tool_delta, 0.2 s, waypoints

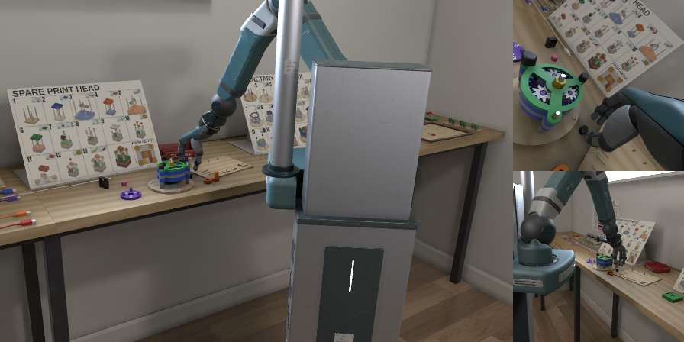R -184 518 1517, 0 100 -1, -83 0 56, 24, tips 15 27 124, 24 67 126, 6 66 125. Base. Camera 558, 1 33 94, 100 -4 0

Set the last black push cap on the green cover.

R499500502500500500501t500500500i500500500m500501500 B500500500
